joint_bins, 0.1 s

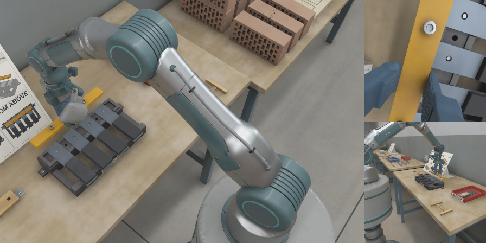R joints 2 51 81 1 55 -86, 650 -21 86, -12 1 -99, -99 12 12, 32. Torso joints 252. Base. Camera 64 423 1093, 24 -51 -83, -85 -52 6

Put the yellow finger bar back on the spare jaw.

128 124 138 128 122 128 4 128 128 128 128
